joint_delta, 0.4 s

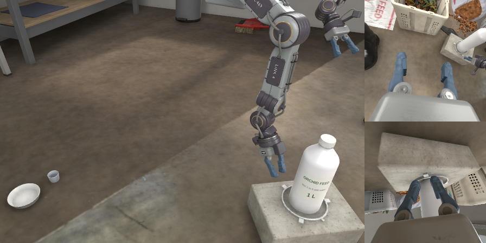R joints 68 11 -3 75 1 41 14, 347 -340 146, 53 -19 -83, 34 94 0, 21. L joints 107 31 33 128 -5 48 115, 388 82 423, 67 -41 -62, -53 -85 0, 72. Torso joints 16. Base. Camera 473 -1067 810, -46 67 -58, 82 58 1

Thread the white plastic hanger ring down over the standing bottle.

R654497486824510673494549 L500500500500501500501500 B500500500
